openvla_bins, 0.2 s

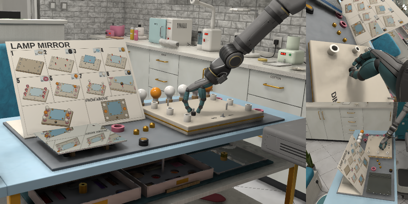R 139 25 1300, -4 97 25, -94 -12 32, 16, tips 12 25 105, 20 54 105, 5 54 105. Base. Camera 1234, 4 -97 -24

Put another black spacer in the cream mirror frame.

129 113 132 128 124 127 128 128 121 128 128 134 128 128 134 128 128 128 128
